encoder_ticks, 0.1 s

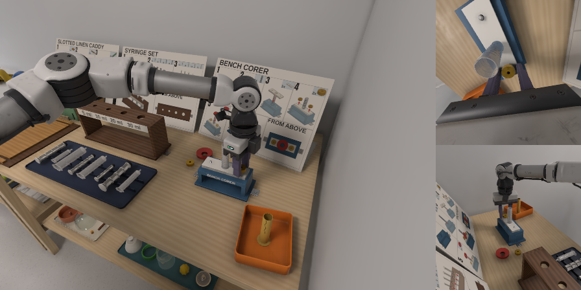R joints 4 104 107 68 71 80 -144, 748 -385 84, 1 -1 -100, 97 -26 1, 34. Torso joints 660. Base. Camera 272 -501 529, 74 29 -60, 36 -93 -1
2099,3231,3261,2827,2855,2954,407,34,660,0,0,2048

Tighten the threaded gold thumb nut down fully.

2105,3244,3284,2826,2834,2942,278,21,661,0,0,2048
